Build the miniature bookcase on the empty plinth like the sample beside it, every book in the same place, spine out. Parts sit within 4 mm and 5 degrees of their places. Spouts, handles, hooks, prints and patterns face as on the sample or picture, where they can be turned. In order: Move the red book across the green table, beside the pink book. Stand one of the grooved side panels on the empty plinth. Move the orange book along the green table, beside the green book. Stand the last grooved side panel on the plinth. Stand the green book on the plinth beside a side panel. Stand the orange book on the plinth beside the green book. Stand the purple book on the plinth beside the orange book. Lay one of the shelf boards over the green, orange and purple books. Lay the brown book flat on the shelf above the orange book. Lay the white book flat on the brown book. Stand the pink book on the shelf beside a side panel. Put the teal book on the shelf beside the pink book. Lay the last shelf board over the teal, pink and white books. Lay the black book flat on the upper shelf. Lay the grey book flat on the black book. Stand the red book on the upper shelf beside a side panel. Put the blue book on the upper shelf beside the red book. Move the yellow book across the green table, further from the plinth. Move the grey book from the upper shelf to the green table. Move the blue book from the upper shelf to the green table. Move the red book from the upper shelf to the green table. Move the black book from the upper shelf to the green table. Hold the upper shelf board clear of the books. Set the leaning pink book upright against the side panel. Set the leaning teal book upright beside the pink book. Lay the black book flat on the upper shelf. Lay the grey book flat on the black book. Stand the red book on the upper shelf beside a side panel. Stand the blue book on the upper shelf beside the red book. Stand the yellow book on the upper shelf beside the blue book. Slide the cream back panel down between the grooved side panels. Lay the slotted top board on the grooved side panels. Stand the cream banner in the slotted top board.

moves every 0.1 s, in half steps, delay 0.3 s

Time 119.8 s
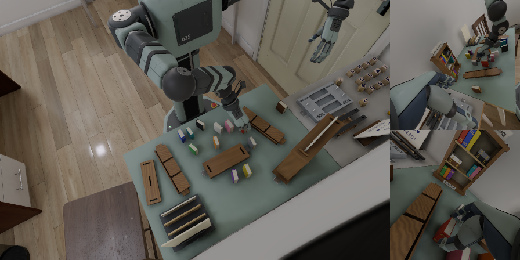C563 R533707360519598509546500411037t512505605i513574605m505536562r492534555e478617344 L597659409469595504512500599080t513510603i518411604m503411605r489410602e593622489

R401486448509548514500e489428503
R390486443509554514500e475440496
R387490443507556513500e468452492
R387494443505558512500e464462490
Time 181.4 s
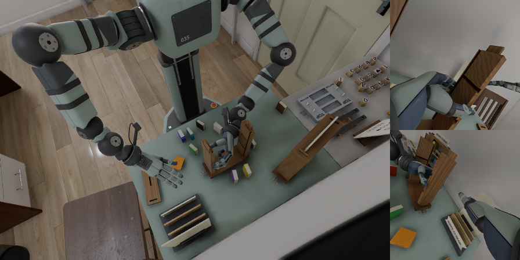C563 R459678306521597510580489441025t547588562i522620581m503629585r485622582e406578348 L498687316412508452453506588052t514492606i517426606m502428608r492464547e569658405

R596460512471534494500
R582472511473528495500
R571482510478526495500
R557492507482520495500
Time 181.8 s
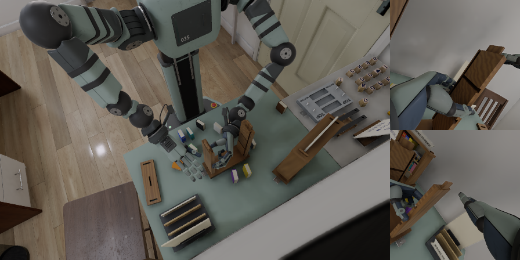C563 R481667308525595483561471426025t547588562i522620581m503629585r485622582e420569350 L498687316412508452453506588052t514492606i517426606m502428608r492464547e569658405

R545500505484516496500
R525510504490510497500
R508516502
R498512499
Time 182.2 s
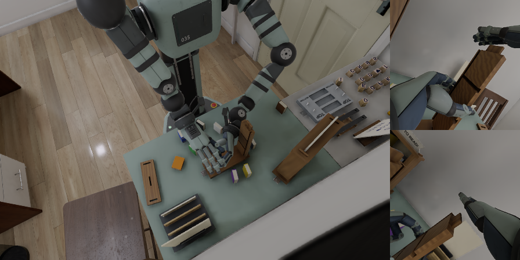C563 R497663310523590463546457422025t547588562i522620581m503629585r485622582e451565355 L498687316412508452453506588052t514492606i517426606m502428608r492464547e569658405

R496504500
hold
hold
hold
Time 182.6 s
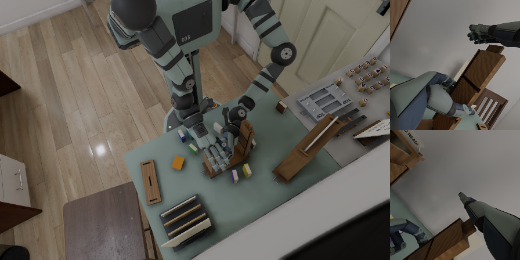C563 R501666310522588458542453422025t547588562i522620581m503629585r485622582e462569357 L498687317412508452453506588052t514492606i517426606m502428608r492464547e569658405

hold
hold
R496500500
hold
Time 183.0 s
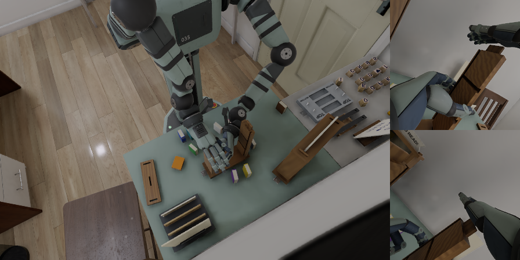C563 R501666310522588458542453422025t547588562i522620581m503629585r485622582e462569357 L498687317412508452453506588052t514492606i517426606m502428608r492464547e569658405

hold
hold
R499510502
R499518502
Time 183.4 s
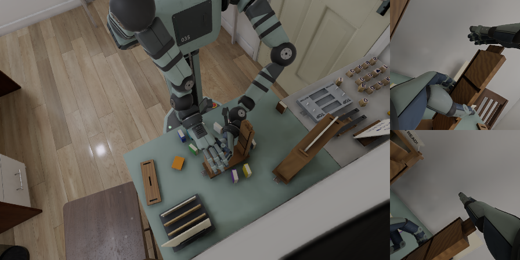C563 R500666310522588458542453422025t547588562i522620581m503629585r485622582e462569356 L498687317412508452453506588052t514492606i517426606m502428608r492464547e569658405

R499522502
R499522502498502499500
R498522504 L499506502
R497524505 L499510502
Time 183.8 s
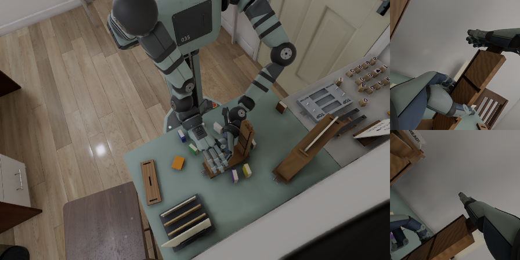C563 R500668310522588458542453422025t547588562i522620581m503629585r485622582e463571355 L498687317412508452453506588052t514492606i517426606m502428608r492464547e569658405

R497528505 L499512502
R496530503 L500512500
R496528503 L500506500
R495528504 L500504500
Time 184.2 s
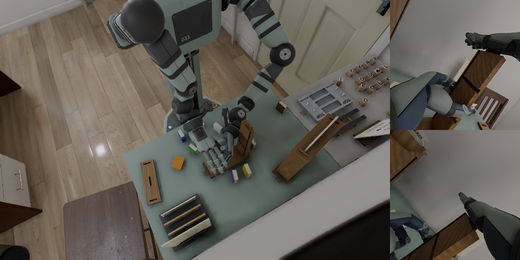C563 R500672310522588457541452422025t547588562i522620581m503629585r485622582e466575353 L498689317412508452453506588052t513492606i517426606m502428608r492464547e568659405

R496530503
hold
R496524500
R496518500
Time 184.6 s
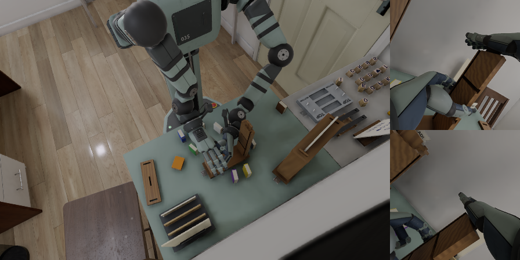C563 R500673310522587457541451423025t547588562i522620581m503629585r485622582e467577352 L498691317412508452453506588052t513492606i517426606m502428608r492464547e567660406

R496512500
R496508500
R496506500 L500500500501500498500
hold
